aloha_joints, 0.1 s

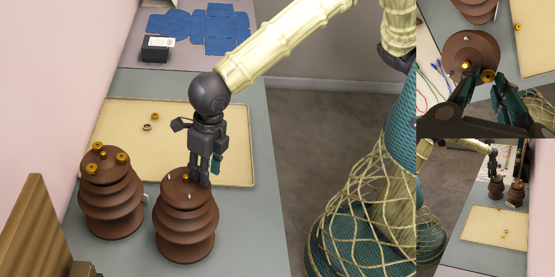R joints 140 -12 -3 81 13 -59 63, 859 -113 1064, 0 0 -100, -90 -43 0, 33. Torso joints 601. Base. Camera 1189 420 1765, -39 -62 -69, -87 49 5
[2.435, -0.214, -0.051, 1.412, 0.229, -1.029, 1.103, 0.30, 0.601, 0.000, 0.000, 0.000]

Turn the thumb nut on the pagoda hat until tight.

[2.444, -0.148, 0.025, 1.428, 0.117, -1.009, 0.833, 0.37, 0.602, 0.000, 0.000, 0.000]
